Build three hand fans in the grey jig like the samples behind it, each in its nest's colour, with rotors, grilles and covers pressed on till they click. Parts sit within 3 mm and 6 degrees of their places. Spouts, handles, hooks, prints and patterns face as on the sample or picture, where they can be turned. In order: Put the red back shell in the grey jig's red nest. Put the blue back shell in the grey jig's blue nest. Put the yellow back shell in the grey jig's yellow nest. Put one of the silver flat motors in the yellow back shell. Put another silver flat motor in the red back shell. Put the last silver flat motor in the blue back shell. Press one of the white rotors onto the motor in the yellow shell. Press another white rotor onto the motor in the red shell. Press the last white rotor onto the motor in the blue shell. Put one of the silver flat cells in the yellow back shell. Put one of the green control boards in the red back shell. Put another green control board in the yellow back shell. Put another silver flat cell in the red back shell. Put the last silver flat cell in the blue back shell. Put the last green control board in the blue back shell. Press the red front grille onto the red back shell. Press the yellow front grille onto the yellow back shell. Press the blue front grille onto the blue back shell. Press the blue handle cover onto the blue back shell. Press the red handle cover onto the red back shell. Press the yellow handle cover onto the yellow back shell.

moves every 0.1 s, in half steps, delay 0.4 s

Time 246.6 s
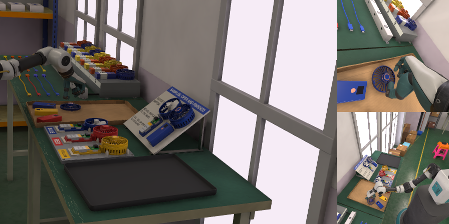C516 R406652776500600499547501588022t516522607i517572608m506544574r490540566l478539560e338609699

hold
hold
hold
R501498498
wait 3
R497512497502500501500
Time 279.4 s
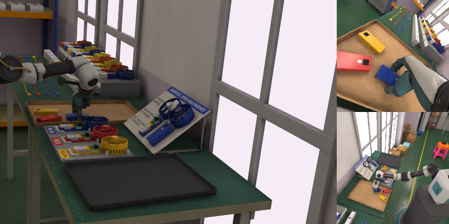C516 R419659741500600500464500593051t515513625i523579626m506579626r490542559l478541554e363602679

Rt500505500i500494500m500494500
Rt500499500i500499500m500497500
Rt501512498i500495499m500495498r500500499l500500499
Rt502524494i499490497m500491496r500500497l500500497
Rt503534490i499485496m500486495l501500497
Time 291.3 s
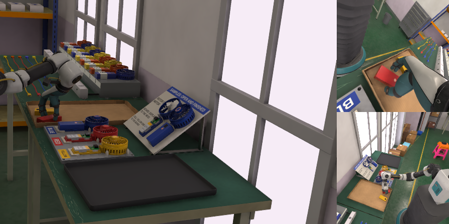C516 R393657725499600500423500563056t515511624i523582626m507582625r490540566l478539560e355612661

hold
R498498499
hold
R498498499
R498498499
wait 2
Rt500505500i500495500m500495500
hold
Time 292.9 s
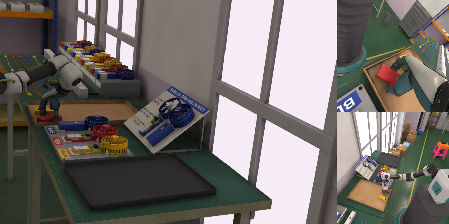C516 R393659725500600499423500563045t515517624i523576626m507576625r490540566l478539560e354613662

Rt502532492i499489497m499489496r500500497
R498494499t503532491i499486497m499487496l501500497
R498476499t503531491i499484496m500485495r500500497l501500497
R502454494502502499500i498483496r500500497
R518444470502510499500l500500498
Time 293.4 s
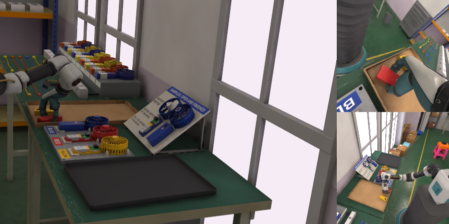C516 R393659725500600499423500563039t515518624i524572625m506572625r490540566l479539559e354613662

R538446442501518498500r500500497l500500498
R552460421500522500500
R558472414500522500500r500501497l500501498
R561480413500520500500
R560482415500520500500
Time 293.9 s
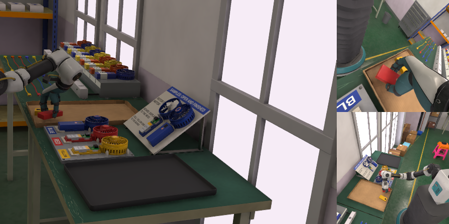C516 R395652723500600500424500566037t515520624i523572625m507572625r490540561l479539555e357611657

R560484415502520501500r499501498l500501498
R561486413500520500500
R561488413500520500500
R563492413500520500500
R560502417500522500500r500502499l500501500
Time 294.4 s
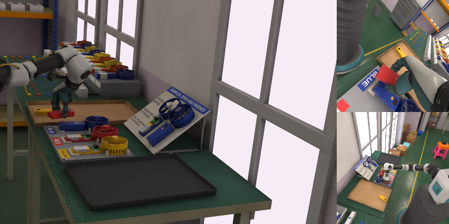C516 R410645701500600500438500579037t515520624i523572625m507572625r491541558l479540553e368596633

R554514423500522500500
R532528451498516499500
R514536479498508499500
R501526498
hold
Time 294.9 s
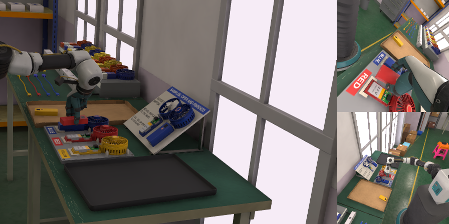C516 R427644679500600501454499589037t515520624i523572625m507572625r490542556l478541551e373580621

hold
hold
hold
hold
hold
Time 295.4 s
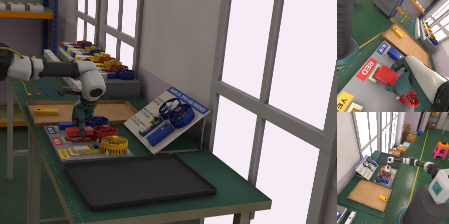C516 R432650672500600500461500592037t515520624i523572625m507572625r490543556l478542551e372583623

hold
hold
R496494501
hold
R498494501
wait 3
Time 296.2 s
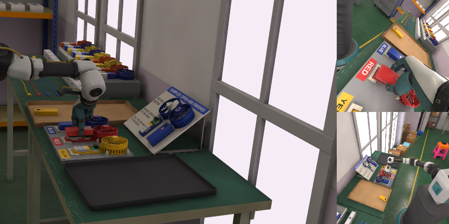C516 R432650672500600500461500592037t515520624i523572625m507572625r490543556l478542551e372583623

R495500503500502500500
R495502505
R495506503
R496508501
R496508501
R498502501501500498500
hold
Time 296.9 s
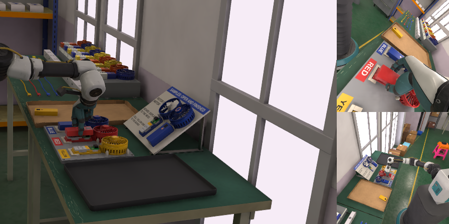C516 R432651672500600500461500592037t515520624i523572625m507572625r490543556l478542551e372583623

hold
hold
R498496499
R498498499
R496500499
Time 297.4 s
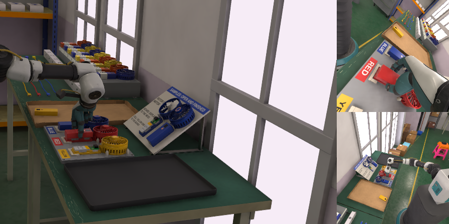C516 R432653673500600500461500592037t515520624i523572625m507572625r490543556l478542551e372584624

R496504499
R498506499
R498508501
hold
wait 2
R498504501
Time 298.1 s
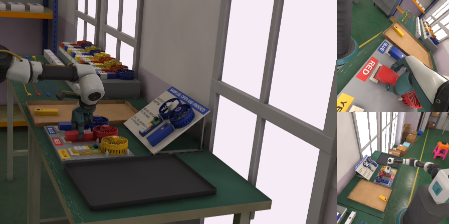C516 R432654672500600500461500592037t515520624i523572625m507572625r490543556l478542551e372585625

R498510501
R496516501
R496522501
R498526499
R498530499
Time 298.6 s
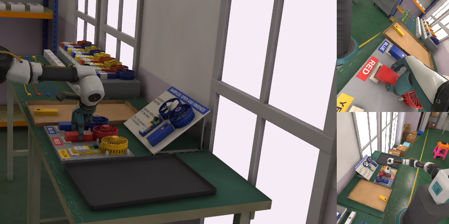C516 R432655672500600500461500592037t515520624i523572625m507572625r490543556l478542551e372586625

hold
hold
R498518499
R498508499
R498502499
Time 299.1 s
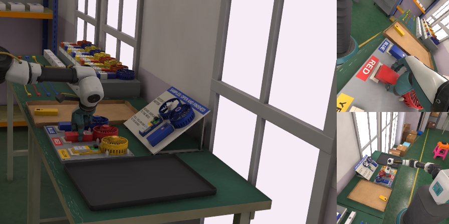C516 R432656672501600501461500592037t515520624i523571625m507571624r490543556l478542551e372587627

R496498499
R496496499
hold
hold
R498496499t501516497i499492498m499493498
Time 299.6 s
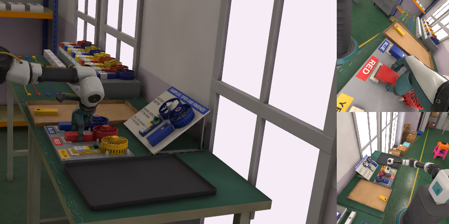C516 R432656672500600501461500592037t516520624i523572625m507572624r490543556l478542551e372587627

R498494499t501500500i500500501m500499500
Rt500498500i500502500m500502500
Rt500496500i500504500m500504500
Rt500493500i500507499m500508500r500499502l500499501
Ri500508499m500508500r500496503l501498505
Rt500497500i500505500m500504501r500499505l500498503
Ri500501500r500499503l501498505
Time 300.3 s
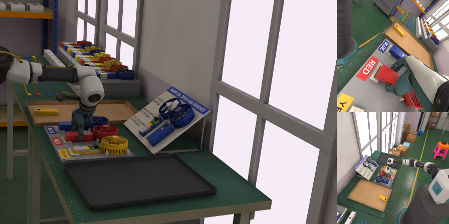C516 R432655672500600500461500592041t516518624i523574626m507573625r490543556l478542551e372586625

R495482503t499500500i500500501m500500501r500500506l500500503
R495460505499500502500r500499505
R485450525499502502500i500501500l500500502
R464456559500506500500r500500502
R441474588500508500500
